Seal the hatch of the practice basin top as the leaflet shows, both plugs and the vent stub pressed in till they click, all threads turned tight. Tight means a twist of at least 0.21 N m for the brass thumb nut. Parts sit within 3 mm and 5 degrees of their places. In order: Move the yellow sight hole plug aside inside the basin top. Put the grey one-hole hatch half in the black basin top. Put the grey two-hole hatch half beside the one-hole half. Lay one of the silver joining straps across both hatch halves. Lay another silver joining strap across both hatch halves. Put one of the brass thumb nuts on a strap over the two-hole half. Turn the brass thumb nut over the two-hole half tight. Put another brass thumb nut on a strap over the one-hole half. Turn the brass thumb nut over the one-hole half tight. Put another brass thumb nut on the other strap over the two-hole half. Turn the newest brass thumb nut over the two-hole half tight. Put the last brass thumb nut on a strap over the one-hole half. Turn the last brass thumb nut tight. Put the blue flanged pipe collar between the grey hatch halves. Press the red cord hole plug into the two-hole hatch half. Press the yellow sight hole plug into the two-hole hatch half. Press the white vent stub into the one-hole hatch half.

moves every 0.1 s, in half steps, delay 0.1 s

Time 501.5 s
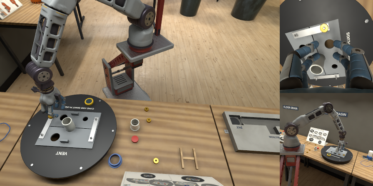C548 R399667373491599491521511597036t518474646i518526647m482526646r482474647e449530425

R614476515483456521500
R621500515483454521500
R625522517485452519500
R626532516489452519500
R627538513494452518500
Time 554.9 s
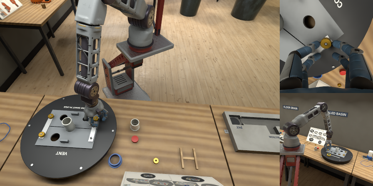C548 R446684367501600500568499574027t518478646i518521647m482522646r482479646e466537407

R500500500500500500500t500499500i500496500m500496500r500504500
Rt500502499i500495498m500497499r500503499
Rt500507498i500489496m500492497r500508497
Rt500512496i500484494m500487495r500514494
Rt500512496i500484494m500487495
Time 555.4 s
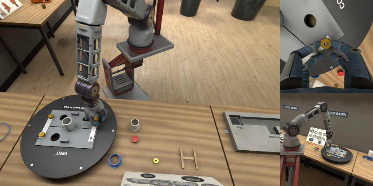C548 R446684366501600500567500574023t518480646i518519646m482515645r482486645e466537407

Rt500512496i500483494r500509497
Ri500482494
Rm500496499
hold
R500500500500508500500
R494500495500550500500
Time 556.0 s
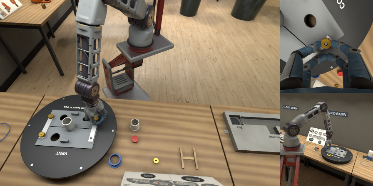C548 R446684366501600500568500573021t518481646i518518647m482507642r482494642e466537407

R488500491500594500500
R484500492500620500500
R482500496500626500500
R480500500502626499500
R481500505502626499500
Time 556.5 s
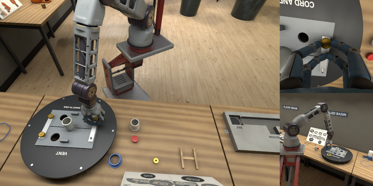C548 R442684365501600500599499485021t518481646i518518647m482507642r482494642e464538407

R483500508500626500500
R484500512500626500500
R490500516500626500500
R492500519500626500500
R498500520500624500500
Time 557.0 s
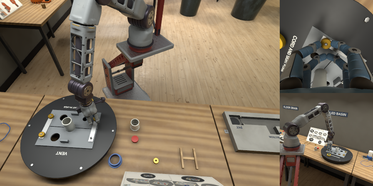C548 R439684368500600500530500405021t518481646i518518647m482507642r482494642e461538409

R500500520502624499500
R505500519502626499500
R509500518500626500500t501511496i500483493m500497499r500503499
R514500517500626500500
R515500513500626500500
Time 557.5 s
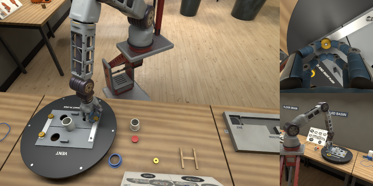C548 R440684373500600500429500430021t518481646i518518647m482507643r482494642e461536410

R519500508500626500500
R521500504500626500500i500484494m500498499r500502499
R521500501499624498500
R520500497499624498500
R519500492500626500500
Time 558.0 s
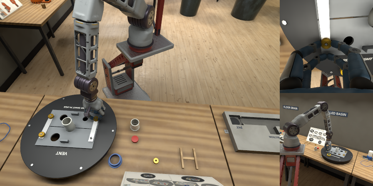C548 R444684374500600500405500532021t519481646i518519647m482507643r482494642e463535410

R517500486500626500500
R513500485500626500500
R509500483500626500500
R505500481500626500500
R504500482499618498500t500508497i500487495
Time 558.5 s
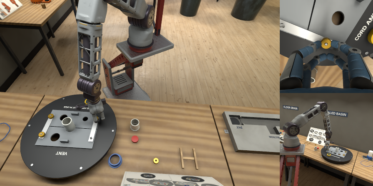C548 R447684370500600500487500599021t519481646i518519647m482507643r482494642e466536408

R500500487499576498500t500503499i500496499m500499500r500501500
R499500496500530500500t500499500i500501500m500501500r500499500
hold
R500500500500500500500t500499500m500501500r500499500
Rt500499500i500501500m500501500r500499500
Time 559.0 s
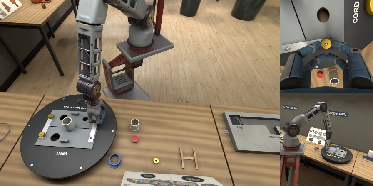C548 R447684369500600500521500598025t518479646i518521647m482509643r482493643e466536407

Rt500497500i500503500m500503500r500497500
Rt500495500i500505500m500509502r500491502
Rt500496500i500503500m500512503r500487503
Rt500499500m500511503r500488503
R501500502500492500500t500501500i500500499m500508502r500491502
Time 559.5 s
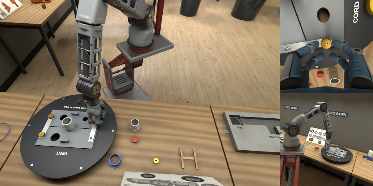C548 R447684368500600500521500598034t518475647i518524647m482519645r482482645e466537407

R501498507500452500500
R500498516500406500500r500497501
R495498519500380500500
R492498516500374500500m500501500
R488498514500374500500
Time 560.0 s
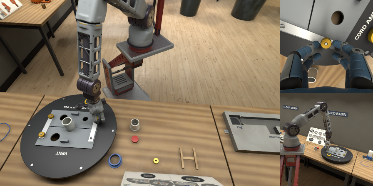C548 R447684372501600500447500585032t518476647i518524646m482523646r482477647e465535409

R487498513500374500500
R485498510498374501500
R482500506498374501500
R480500500500376500500
R479500496500376500500
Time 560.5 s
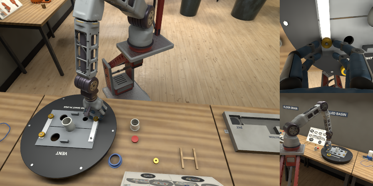C548 R443684374500600500400500491032t518476647i518524646m482524646r482477647e463535410

R484500492500374500500
R484500490500374500500
R488500484500374500500
R490500485500374500500
R496502482498374501500
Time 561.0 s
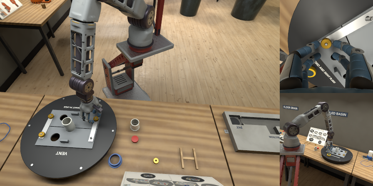C548 R439683371501600500464500407032t518476647i518524646m482524646r482477647e461537410

R498500481498374501500
R502500480500374500500
R506500482500374500500
R512500486500374500500
R513500487498374501500
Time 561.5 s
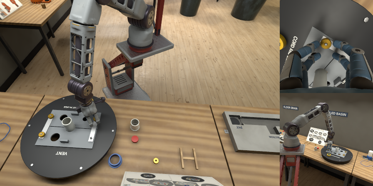C548 R440684367501600500568499426032t518476647i518524646m482524646r482477647e462538408

R515500490498374501500
R518500494500376500500
R519500498500376500500
R518502501500374500500
R518502506498374501500
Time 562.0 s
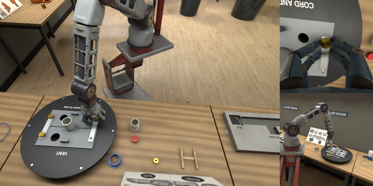C548 R444684365501600500596499527032t518476647i518524646m482524646r482477647e465538407

R516502510498382501500t500502500i500499500m500499500r500502500
R509502508500424500500t500505500i500496500m500495500r500505500
R504502502500468500500
Rt500505500i500496500r500505500
Rt500499500i500496500m500496500
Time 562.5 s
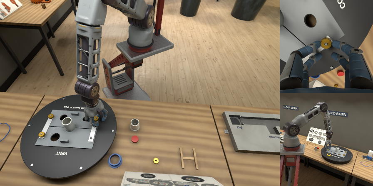C548 R446684366501600500566500575025t518480647i518521646m482519646r482482647e466537407

Rt500501500i500499500m500499500r500501500
Rt500505498i500494498m500494498r500506498
Rt500511496i500489496m500489496r500512495
Rt500513495i500485494m500485494r500515494
hold
Rt500513496i500485495
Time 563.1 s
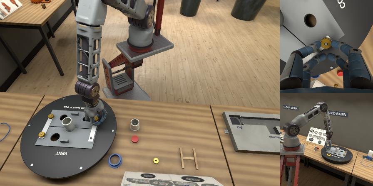C548 R446684366501600500567500575021t518481646i518519646m482507642r482494642e466537407

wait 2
R495500497500550500500t500515494i500481493m500492497r500508497
R487500493500600500500i500482493m500493497r500507497
R484500492502624499500t500514495i500483494m500494498r500506498
R482500496502626499500t500513495i500484494m500495498r500505498
R481500502502628499500t500512496i500485495m500496499r500504499
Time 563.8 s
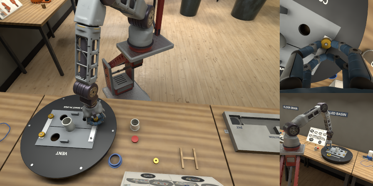C548 R444684365501600500598499519021t518481647i518518646m482507642r482495642e464539407

R482500504500628500500i500486495m500497499r500503499
R483500508500628500500t501511496i500487495m500498499r500502499
R486500511500626500500t501510496i500488496r500501499
R490500516502626499500i500489497m500499500
R492500519502628499500t500509497i500490497r500501500
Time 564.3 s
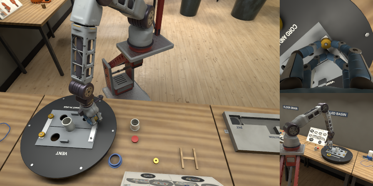C548 R439684367500600499561500421022t518481647i518518646m482507643r482494643e462539408

R498500520500628500500t500510496i500489496
R502500519500628500500i500488496m500498499
R505500519499628498500
R508500517499628498500
R512500516500626500500
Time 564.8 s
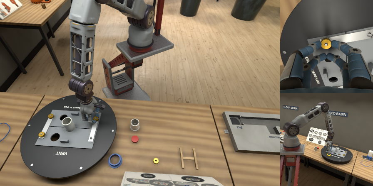C548 R439684372500600499456500410022t518481646i518519646m482507643r482493643e461537410

R516500510502626499500
R519500508500628500500
R519500505500628500500i499487495r500502499
R520500500500626500500
R519500495499626498500i499486495m500498499r500503499
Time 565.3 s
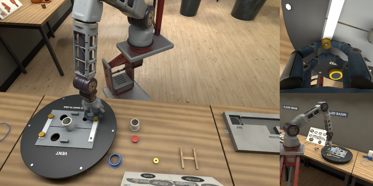C548 R443685374500600500400500500022t518482646i518519646m482507643r482493643e463536409

R518498491499626498500t500510497i499485495m500497499
R516498488500626500500i499484494m500496498r500504498
R513500485500626500500i499484494
R510500484500626500500i499486495m500497499r500503499
R506500482500626500500t501509497i499487495m500499499r500501499
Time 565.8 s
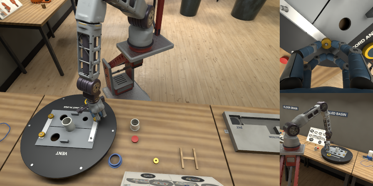C548 R447685371500600500455500590021t518482647i518519646m482507643r482494643e466536408

R502500483500618500500t501506498i499491497
R500500487500578500500t500502499i500497499m500499500r500501500
Rt499500500i500501500m500499500r500501500
R500500500t499500500m500501500r500499500
Rt500499500i500501500
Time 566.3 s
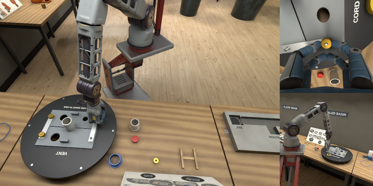C548 R447684368500600500521500598025t518480647i518521646m482508643r482493643e466537407

Rm500501500r500498500
Rt500497499i500503500m500503500r500497500
Rt500495500i500505500m500509502r500491502
Ri500504500m500512503r500487503
Rt501498500i500502500m500511503r500488503
R500500500500492500500t501501500i500499500m500508502r500491502
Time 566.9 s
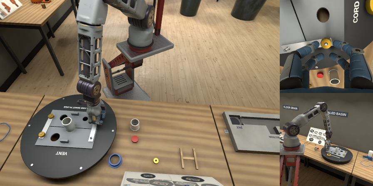C548 R447684369500600500521500598034t518475647i518525646m482519646r482481646e466537407

R501498507500452500500
R498496514500408500500t500501500
R496496518500382500500m500502500
R494498518500376500500r500499500
R490498516500376500500
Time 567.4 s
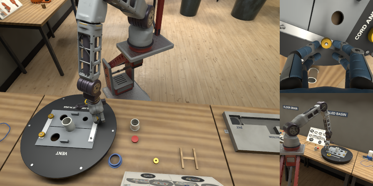C548 R447684372500600500448500586032t519476647i518524646m482524646r482477646e466535408

R485500514500376500500
R483500508500376500500
R481500505500374500500
R480500500500374500500
R482500499500376500500
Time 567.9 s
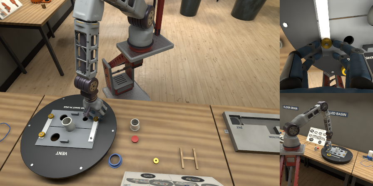C548 R442684374500600500400500493032t519476647i518524646m482524646r482476646e463535410

R484500492500376500500
R484500490500376500500
R486500485500376500500
R490500485500376500500
R494502482498376501500
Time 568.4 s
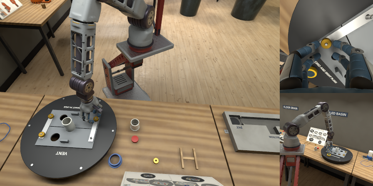C548 R439684371501600500461500408032t519476647i518524646m482524646r482476646e461537410

R498502481498374501500
R504504482500374500500
R506504482500384500500t500502500i500499500m500499500r500501500
R504502489500424500500t500505500i500495500m500495500r500505500
R502500496t500505500m500492500
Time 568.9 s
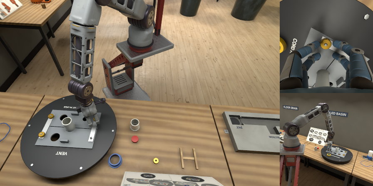C548 R439685367501600500554499416029t519478647i518523646m482523646r482477646e462539408

Rt500505500i500495500m500496500
Rt500500499i500495500m500495500r500505500
Rt500500499i500501500m500496500
Rt500502499i500499499m500499500r500502500
Rt500513496i500485494m500487495r500512495
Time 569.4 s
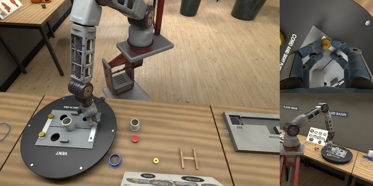C548 R439685367501600500556499417025t519479647i518520647m482516646r482484646e462539408

Rt500523491i500471487m500475487r500525487
Rt500529486i500462479m500467480r500533480
Ri500463480m500476485r500524485
Rt500528486
Ri500463480r500523487
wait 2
R498500507500548500500
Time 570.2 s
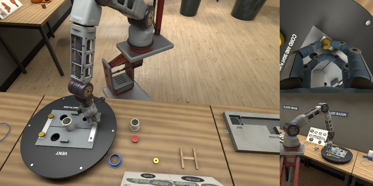C548 R439685367501600500556500417020t519482646i518518646m482505641r482495642e462539408

R495500514500596500500
R496500518500620500500
R499500518500622500500
R502500519500624500500
R506500518500624500500
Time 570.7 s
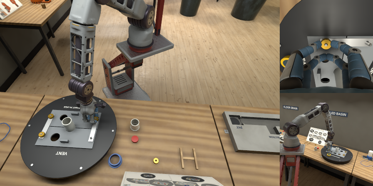C548 R439685371500600500474500403020t518482646i518518646m482505641r482495642e461537409

R511500517499622498500
R514500515499622498500
R516500510502624499500
R518500506502624499500
R520498502500622500500
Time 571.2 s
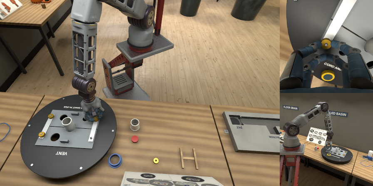C548 R442685374500600500402500478020t519482646i518518646m482505641r482495642e462536410

R520498500500618500500
R516500498500594500500
R510500497500566500500
R507500499499550498500
R506498498500546497500t500526487i500463480m500478487r500522487
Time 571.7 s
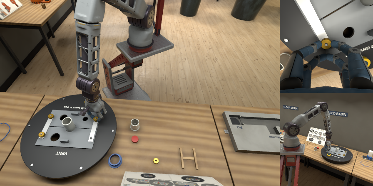C548 R445685373500600500417500556020t518482646i518518646m482505641r482495642e464536409

R506498498502546499500
R506500495500546500500
R506500495500546500500
R506498495500548500500
R503498495500548500500
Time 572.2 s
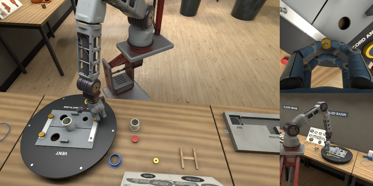C548 R447685372500600500446500584020t518482646i518518646m482505642r482495642e465536408

R503498495500548500500
R502500493500548500500
R502500493500548500500
R502498493500548500500
R501498494500544500500
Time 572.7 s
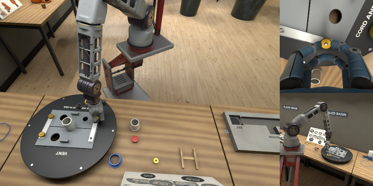C548 R448685370501600500484500599020t517482646i518518646m482505642r482495642e466536407

R496498495500530500500
Ri499466481r500521487
hold
R494500499498500501500t502526488i499467482m500479488r500520488
Ri499467482
